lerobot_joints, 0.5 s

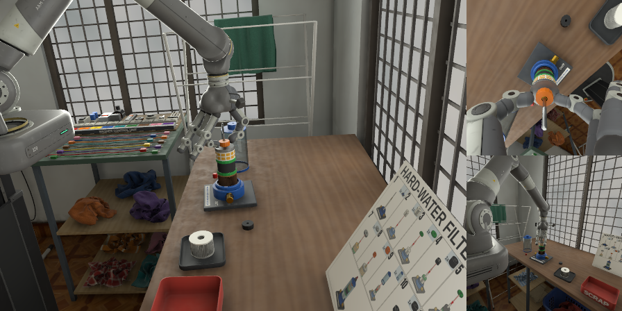R joints -45 39 -27 99 9 55 126, 573 238 1019, 0 0 -100, -69 -73 0, 34, tips 0 -30 158, 30 121 160, 0 27 160, -30 125 157. Torso joints 871. Base. Camera 844 -839 1437, -21 90 -38, 98 19 -8
{"j1.pos": -45.4, "j2.pos": 39.2, "j3.pos": -27.3, "j4.pos": 99.1, "j5.pos": 8.7, "j6.pos": 55.2, "j7.pos": 126.0, "grip.pos": 22, "thumb_x.pos": 0.0, "thumb_y.pos": -29.9, "thumb_z.pos": 157.7, "index_x.pos": 30.3, "index_y.pos": 121.4, "index_z.pos": 159.9, "middle_x.pos": 0.0, "middle_y.pos": 27.0, "middle_z.pos": 160.4, "ring_x.pos": -30.3, "ring_y.pos": 124.5, "ring_z.pos": 157.1, "t1.pos": 871.2, "forward.pos": 0.0, "left.pos": 0.0, "turn_left.pos": 0.0}

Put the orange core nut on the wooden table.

{"j1.pos": -45.2, "j2.pos": 39.2, "j3.pos": -27.2, "j4.pos": 99.1, "j5.pos": 8.6, "j6.pos": 55.2, "j7.pos": 125.6, "grip.pos": 15, "thumb_x.pos": 0.0, "thumb_y.pos": -24.9, "thumb_z.pos": 157.7, "index_x.pos": 30.3, "index_y.pos": 125.0, "index_z.pos": 156.4, "middle_x.pos": 0.0, "middle_y.pos": 22.0, "middle_z.pos": 160.4, "ring_x.pos": -30.3, "ring_y.pos": 124.0, "ring_z.pos": 157.9, "t1.pos": 871.2, "forward.pos": 0.1, "left.pos": 0.0, "turn_left.pos": 0.0}
